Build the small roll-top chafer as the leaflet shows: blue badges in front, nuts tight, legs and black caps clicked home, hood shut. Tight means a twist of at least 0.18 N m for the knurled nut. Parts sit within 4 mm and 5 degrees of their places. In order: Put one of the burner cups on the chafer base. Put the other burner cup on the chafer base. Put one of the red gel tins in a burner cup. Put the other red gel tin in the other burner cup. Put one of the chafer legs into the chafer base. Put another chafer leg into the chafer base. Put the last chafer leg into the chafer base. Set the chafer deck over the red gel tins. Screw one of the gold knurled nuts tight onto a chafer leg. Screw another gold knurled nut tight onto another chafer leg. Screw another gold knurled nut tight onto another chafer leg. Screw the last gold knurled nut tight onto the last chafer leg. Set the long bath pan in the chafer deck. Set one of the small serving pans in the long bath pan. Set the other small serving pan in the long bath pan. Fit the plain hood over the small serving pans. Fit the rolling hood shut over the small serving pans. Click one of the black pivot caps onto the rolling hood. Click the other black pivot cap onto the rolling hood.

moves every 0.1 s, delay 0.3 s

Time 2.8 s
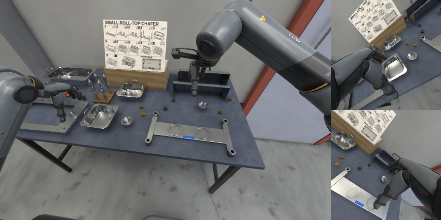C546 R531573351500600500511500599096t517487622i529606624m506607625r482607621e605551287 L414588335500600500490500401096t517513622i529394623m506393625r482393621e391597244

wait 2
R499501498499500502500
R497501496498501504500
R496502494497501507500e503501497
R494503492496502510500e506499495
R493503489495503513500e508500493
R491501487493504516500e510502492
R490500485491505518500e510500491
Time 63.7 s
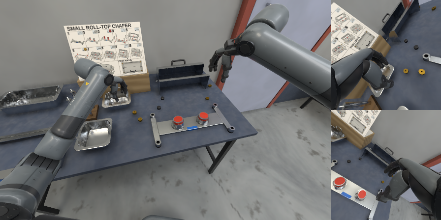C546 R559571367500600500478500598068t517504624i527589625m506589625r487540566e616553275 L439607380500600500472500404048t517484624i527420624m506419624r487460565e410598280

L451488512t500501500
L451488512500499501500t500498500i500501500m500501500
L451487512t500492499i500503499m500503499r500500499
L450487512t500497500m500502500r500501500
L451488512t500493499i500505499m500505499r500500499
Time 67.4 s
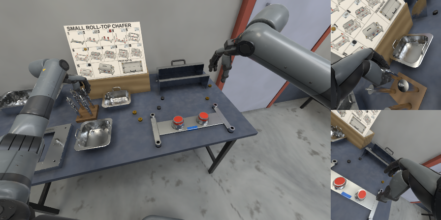C546 R559571367501600500478500598068t517504624i527589625m506589625r487540566e617553275 L389615392500600500473500404014t517469623i525438624m506439624r487460564e405584286

Lr500500497
hold
Lm500514494r500499498
hold
hold
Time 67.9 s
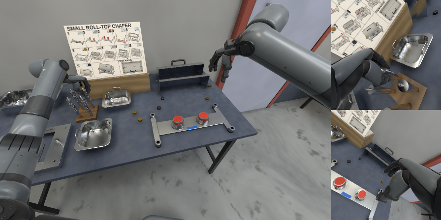C546 R559571367501600500478500598068t517504624i527589625m506589625r487540566e617553275 L389615392500600500473500404014t517469623i525438624m506439624r487460559e405584286

Lr500499498
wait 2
L500486499
L500472500
L500461500
L502455499
L510454498
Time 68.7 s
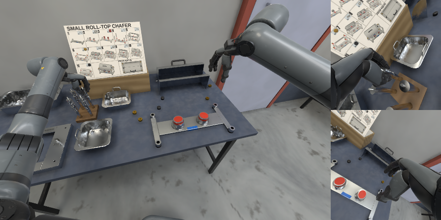C546 R559571367501600500478500598068t517504624i527589625m506589625r487540566e617553275 L389609392500600500473500404014t517469623i525438624m506440625r487458556e404582287

L520459497
L533476494500501500500
L545493492
L550503491
L551505492500500499500
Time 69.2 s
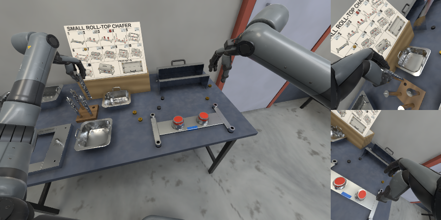C546 R559571367501600500478500598068t517504624i527589625m506589625r487540566e617553275 L398589391500600500472500404014t517469623i525438624m506440625r487458556e403578289

L551506491
L551506491500501499500
L550505491e508511500
L551505491
L550505491
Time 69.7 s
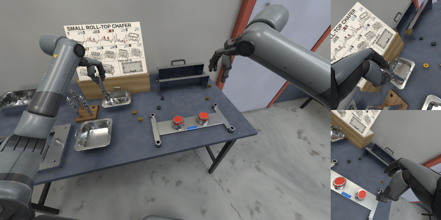C546 R559571367501600500478500598068t517504624i527589625m506589625r487540566e616553275 L426591386500600500472500404014t517469623i525438624m506440625r487458556e407588287

L550505491500501500500
L551505491
L551505491
L551505491
L550505491500501499500
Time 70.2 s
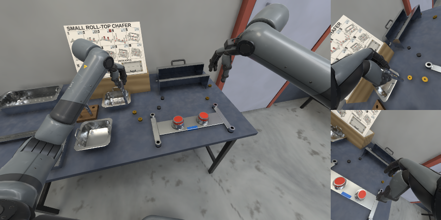C546 R559571367501600500478500598068t517504624i527589625m506589625r487540566e616553275 L451594382500600500471500404014t517469623i525438624m506440625r487458556e413592288

L549506491
L546508491
L532515494
L515521497
L505517498
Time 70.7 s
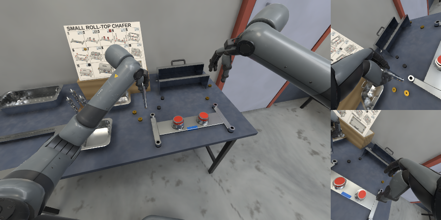C546 R559571367501600500478500598068t517504624i527589625m506589625r487540566e616553275 L481598377500600500471500404014t517469623i525438624m506440625r487458556e426596293

L501508499
hold
hold
hold
L498506499
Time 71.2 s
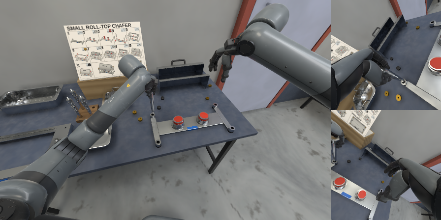C546 R559571367501600500478500598068t517504624i527589625m506589625r487540566e617553275 L485605376501600500471500404014t517469623i525438624m506440625r487458556e427599291

L496512499
L497511499
L499508500
hold
hold
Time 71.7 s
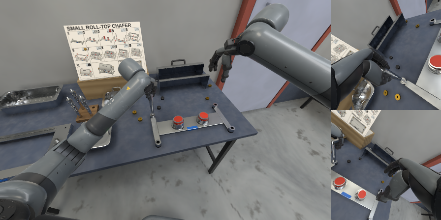C546 R559571367501600500478500598068t517504624i527589625m506589625r487540566e617553275 L484608376501600500471500404014t517469623i525438624m506440625r487458556e426600290

hold
L500500500
L500502500
L500504499
L500505499
L500505500
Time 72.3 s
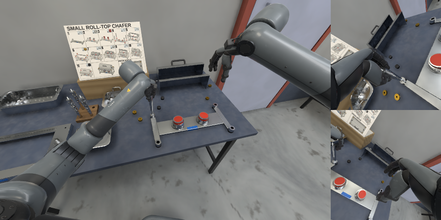C546 R559571367501600500478500598068t517504624i527589625m506589625r487540566e616553275 L484610376501600500471500404014t517469623i525438624m506440625r487458556e426601289

L500505500t502474490r500499500
L500505500
L500506500
L500507499
L500509499
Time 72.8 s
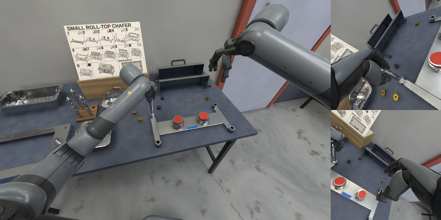C546 R559571367501600500478500598068t517504624i527589625m506589625r487540566e616553275 L484613376501600500471500404013t516469623i525438624m506440625r486457556e426602288

L500511500
L500514500
hold
Lt504474489i499514495
hold
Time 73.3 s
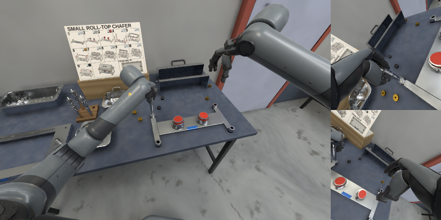C545 R559571368500600500478500598068t517504624i527589625m506589625r487540566e616553276 L484613377501600501471502404013t516469623i525438624m506439624r486457556e426602288

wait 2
L500505499
L500499499t503477492i499512496m500513494
L500498500t503483495i499509497m500510496
Lt502489497i500506498m500507497
Lt500496499i500502499m500502499
Lt500500499i500499500m500499500
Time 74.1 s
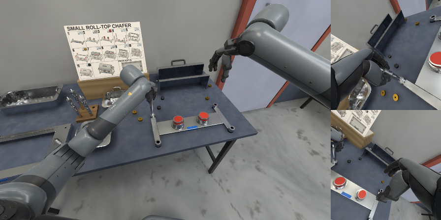C546 R559571367501600500478500598068t517504624i527589625m506589625r487540566e616553275 L484613376500600500471500404014t516469622i525438624m506439625r486457556e426602288

Lt500501500i500499500m500499500
L500498499
L500494499i500499500m500499500
L500490499t500502500i500497500m500497500
L500487500t500506500i501493500m500491499r500502504
L500486500t500503500i500497500m500494499r500501505
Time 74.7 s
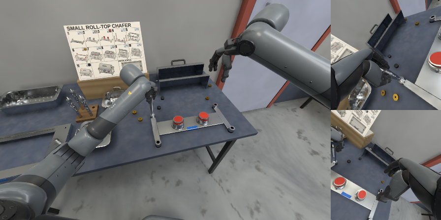C546 R559571367501600500478500598068t517504624i527589625m506589625r487540566e616553275 L484613376501600500471500404019t516471623i525436625m506437625r486457556e426601288

L500485500t500507501i501494500m500493500r500501505
L500486500t501503501i500497500m500498500r500501505
L499485500t501506500i501494500m500495500r500501505
L496485500t500502500i500498500m500499500
L484489499t500504500i500496500m500496500r500500502
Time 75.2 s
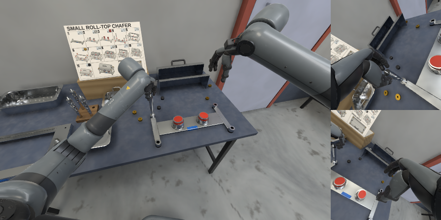C546 R559571367501600500478500598068t517504624i527589625m506589625r487540566e616553275 L484605376501600500471500404033t516477623i526429625m506428625r487459562e427599291

L470494499
L457496499
L449497498
L446498498
L447498498
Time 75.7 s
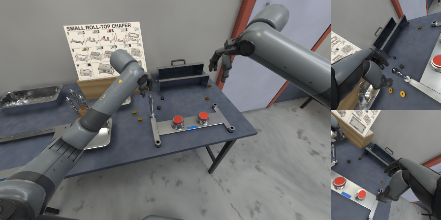C546 R559571367500600500478500598068t517504624i527589625m506589625r487540566e616553275 L475599375500600500470500405043t517482624i526423625m506423625r487459566e421597289

L447497498499499501500
L446497498
L446498498
L447498498
L447497499500499500500
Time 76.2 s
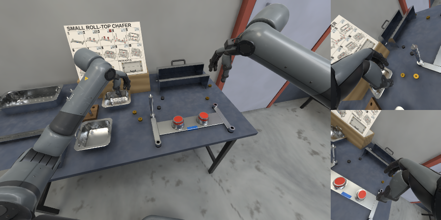C546 R559571367500600500478500598068t517504624i527589625m506589625r487540566e616553275 L445598374500600500471500404043t517483624i526423625m506423624r487459566e408596280

L447497499
L446498498
L446498498
L446497498
L446497498
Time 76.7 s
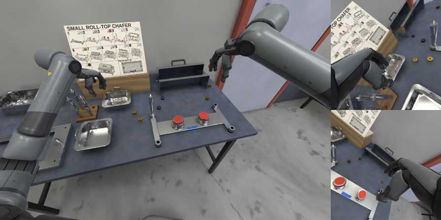C546 R559571367500600500478500598068t517504624i527589625m506589625r487540566e616553275 L415596373500600500471500404043t517483624i526423625m506423624r487459566e400593273

L447498498500499501500
L451500498
L465510498
L482520499
L493516500
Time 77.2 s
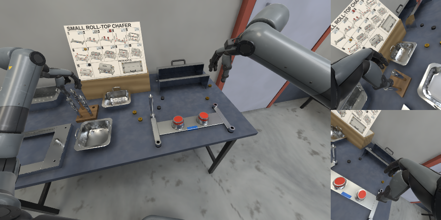C546 R559571367500600500478500598068t517504624i527589625m506589625r487540566e617553275 L386595372500600500472500404043t517483624i526423625m506423624r487459566e394586272

L498507500
hold
hold
hold
hold
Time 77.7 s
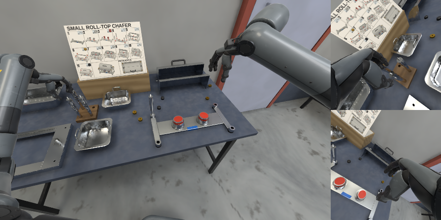C546 R559571367501600500478500598068t517504624i527589625m506589625r487540566e616553275 L378602371500600500472500404043t517483624i526423625m506423624r487459566e394587271

hold
L501509500i500501500
L502517500m500501500
L501520499
L500518499t500499500m500501500
L500518500t500495500i500502500m500501500
L500517500t500499500i500501500m500500501
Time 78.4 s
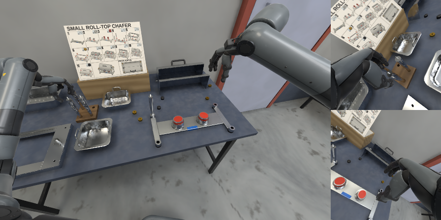C546 R559571367501600500478500598068t517504624i527589625m506589625r487540566e616553275 L379606371500600500472500404043t517483624i526424625m506423624r487459566e395589269

L500510500m500501500
L500503500
hold
Lt500498500i500503500m500503500
Lt500492500i499508500m500508500
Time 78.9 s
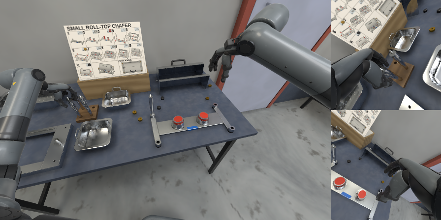C546 R559571367501600500478500598068t517504624i527589625m506589625r487540566e616553275 L378614371500600500472500404040t517481624i526425625m506424625r487459566e396592268

Lt500488500i499512500m500512500
Lt500489500i499512500m500512500
Lt500489500i499506500
Lt501500500i500504500m500506500
Lt501491497i500506498m500505498r500500499
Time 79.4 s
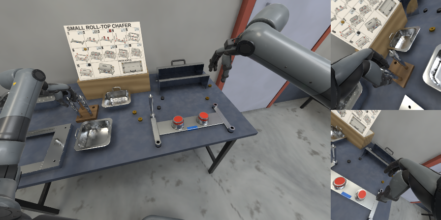C546 R559571367501600500478500598068t517504624i527589625m506589625r487540566e616553275 L378614371500600500472500404022t517473624i525435625m506434625r487459566e396592268

Lt502481493i499511496m500509495r500500497
Lt502478492
Lt502478493i499511497m500510496r500500497
Li499512496r500500497
Li499513496
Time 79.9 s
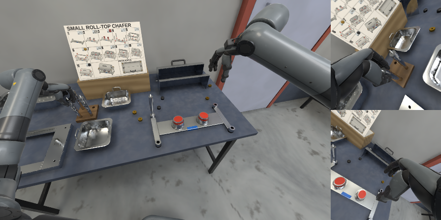C546 R559571367501600500478500598068t517504624i527589625m506589625r487540566e617553275 L378614371500600500472500404014t517470623i525439625m506439624r487459564e396592268

Lt503478493m500511495r500500497
hold
Lt503478492r500499497e490489494
L500500499t503477492e480477488
L499500498t503475491i499514495m500512494r500499498e478472487
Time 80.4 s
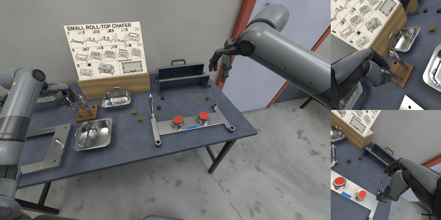C546 R559571367501600500478500598068t517504624i527589625m506589625r487540566e616553275 L378614371500600501472500404014t516470623i525439625m506439625r487459560e396592268

L499500498t504473490i499515495m500513494r500499499e480470489
L499501499t504471488i499516494m500514493r500499499e483469491
L499501499e486468493
L498501499e489467495
L498501498e491466497
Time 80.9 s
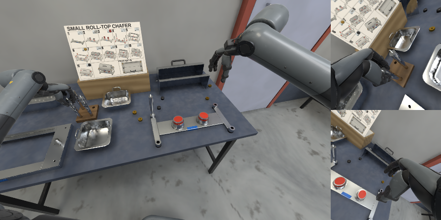C546 R559571367501600500478500598068t517504624i527589625m506589625r487540566e617553275 L379614372499600500472500404014t516470623i525439625m506439625r487458557e387580263

L498501498e495478498
Le498491500
hold
L499501500499500500500
Lt504472489
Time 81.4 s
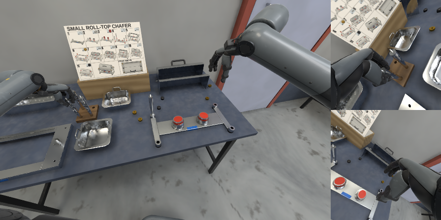C546 R559571367501600500478500598068t517504624i527589625m506589625r487540566e616553275 L379614372500600501472501404014t516469623i525439625m506439625r486457557e382564260

L500499499
L500488499
L499474500
L500460500500499500500t504473490i499515495m500513494
L502453499500500500500
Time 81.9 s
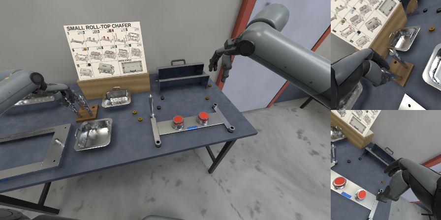C546 R559571367501600500478500598068t517504624i527589625m506589625r487540566e617553275 L379612371500600500472500404014t516469623i525439625m506439625r486457557e382563260

L510452496500504500500
L521459493499508500500
L533474488499513500500t503475490m500512494
L542489485500517499500i499514494
L546498483500518499500t503475491e498494492
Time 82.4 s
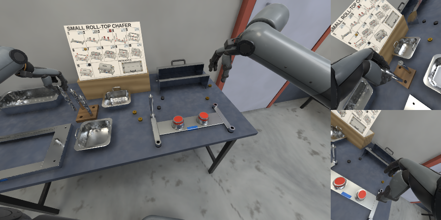C546 R559571367501600500478500598068t517504624i527589625m506589625r487540566e617553275 L383589370500600500466500406014t516469623i525439625m506439625r486457557e381554260

L546500483500518499500t504474490i499515494
L547500483499518499500t504472489i499516494m500513494
L547500484499518499500t504471488
L546501484500518499500m500514493
L547500483500519499500
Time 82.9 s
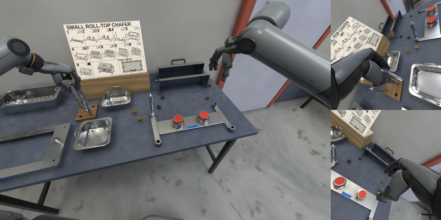C546 R559570367501600500478500598068t517504624i527589625m506589625r487540566e616552275 L405585362500600500440500420014t516469623i525439625m506439625r486457557e380550256

L547499483500519500500
L547499483500518500500e503506510
L547499484499518499500e504506513
L547499484499518499500
L546500483500518499500
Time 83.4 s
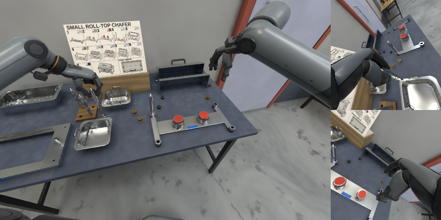C546 R559571367501600500478500598068t517504624i527589625m506589625r487540566e616552275 L434586351499600500414499449013t516469623i525439625m506439625r486457557e381555260

L546500483500518499500
L546500483500518500500
L547499483500519500500
L547499483499518499500
L547500483499518499500
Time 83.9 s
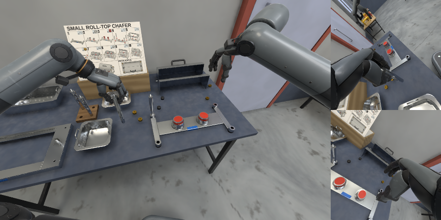C546 R559571367501600500478500598068t517504624i527589625m506589625r487540566e617553275 L459587342499600500402499482013t516469623i525439625m506439625r486457557e386562271

L546502483500518500500e522509528
L545505483500518500500e523509526
L540518485500516499500e521512520
L533531488500512499500e517517512
L519535492500507499500e511518504
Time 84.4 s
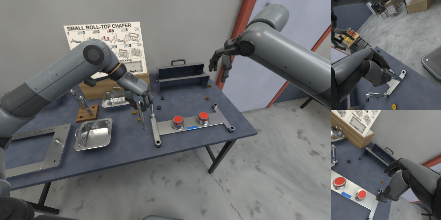C546 R559571367501600500478500598068t517504624i527589625m506589625r487540566e616553275 L485588333499600500401499517013t516469623i525439625m506439625r486457557e398569287

L507532496500503500500
L501521498
L500509499
hold
hold
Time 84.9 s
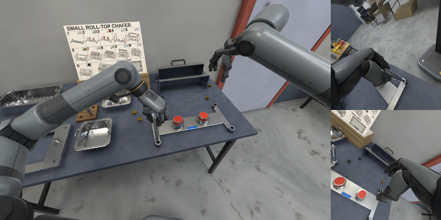C546 R559571367501600500478500598068t517504624i527589625m506589625r487540566e616553275 L494603329499600499404500529013t516469623i525439625m506439625r486457557e403575290

hold
hold
L502504501
L504508501
L503508500
L500506500501501499500
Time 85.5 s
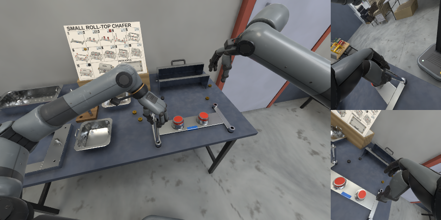C546 R559571367501600500478500598068t517504624i527589625m506589625r487540566e617553275 L495605330500600500404500529013t516469623i525439625m506439625r486457557e403577289

L499504500
L499501500500500500500
hold
hold
hold
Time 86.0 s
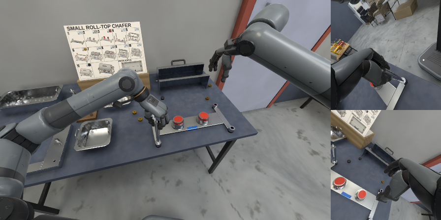C546 R559571367501600500478500598068t517504624i527589625m506589625r487540566e617553275 L495609330500600500405500530013t516469623i525439625m506439625r486457557e403578289

L500502499
L500504499
L500505500
L500505500
L500506499
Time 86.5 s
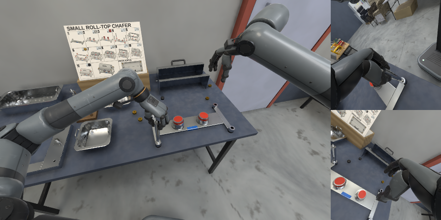C546 R559571367501600500478500598068t517504624i527589625m506589625r487540566e616553275 L495609330500600500404500530013t516469623i525439625m506439625r486457557e403579289

L500506499
L500505500
L500506500
L499508499
L499510500
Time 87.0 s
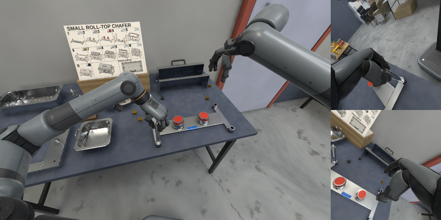C546 R559571367501600500478500598068t517504624i527589625m506589625r487540566e616553275 L495612330500600500404500530013t516469623i525439625m506439624r486457557e403579288

L499512500
L499512500
L500500501
hold
hold
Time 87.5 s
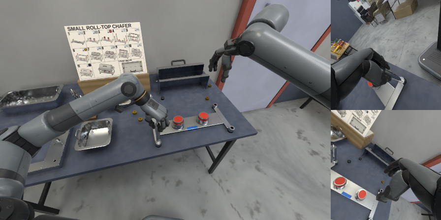C545 R559571368501600500478500598068t517504624i527589625m506589625r487540566e617553276 L496613330501600501404501529013t516469623i525439625m506440624r486457557e403580289

hold
hold
hold
R498494488500495500500 L500500500t503474490i499514495m500512494
R496486476500490500500 Lt502483495i499509497m500508497
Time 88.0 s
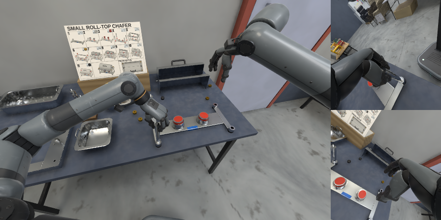C546 R559571367501600500478500598068t517504624i527589625m506589625r487540566e617553275 L495612330500600500404500530014t516469623i525439625m506440624r486457557e403580288

R496483471500488500500 Lt501494499i500503499m500503499
R496484473500488500500 Lt500501500i500499500m500499500
R498491484499493500500 L500497500i500499500
R499497495499497500500 L500493500
L500488501t500499500m500500499
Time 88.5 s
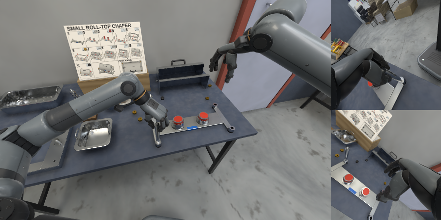C546 R557565358501600501464500593068t517504624i527589625m506589625r487540566e620551271 L495612330500600500404500530016t516471624i525439625m506439625r486457557e403580288

L500486500t500502500i500497500m500497500
L500486500t500508500i501490500m500490500r500501504
L500486500t501503499i500495499m500496500r500501505
L500487500t501505500i501494500m500494500r500502506
L500486500t500501500i500498500m500498500r500501505
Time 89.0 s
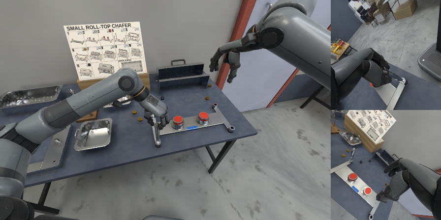C546 R557564355500600500460500592068t517504624i527589625m506589625r487540566e621550269 L495606330500600500404500530025t516475624i525433625m506434624r487458557e403578289

L500481500t500507500i501493500m500492500r500501504
R500500500 L501475500t500505500r500500503
L501464500
L500455500r500500501
L500456500
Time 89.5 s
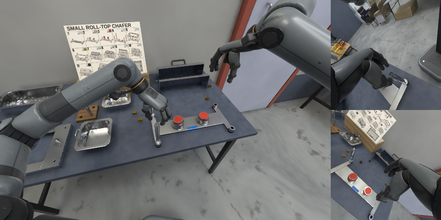C546 R557564355500600500460500592068t517504624i527589625m506589625r487540566e621550269 L495596330500600500405500530041t517482623i526424624m506425624r487460565e404574291

L501463500
L501478500
hold
hold
hold
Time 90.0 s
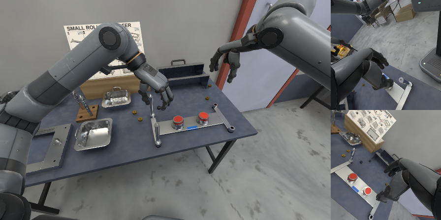C546 R557564355500600500460500592068t517504624i527589625m506589625r487540566e621550269 L495576329500600500405500530043t517483623i526423624m506423624r487460566e407566296

hold
hold
L500501500
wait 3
B502500503
B507500512
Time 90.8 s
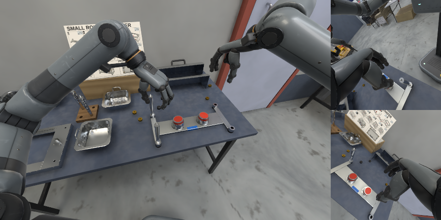C546 R557564355500600500460500592068t517504624i527589625m506589625r487540566e621550269 L495577330500600500405500530043t517483623i526423624m506423624r487460566e407566296

B515500526
L498501503 B523501539
R497502504 B531501551
L497502503499499500500 B536502558
B540502566
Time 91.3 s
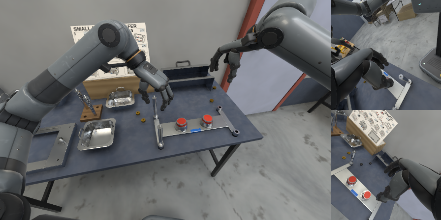C545 R557564355500600500460500592068t517504624i527589625m506589625r487540566e621550270 L495576330500600500405500530044t517483623i526423624m506423624r487460566e406566297

B543503571
R499499500 B546503573
B546503574
B544503571
B541503567
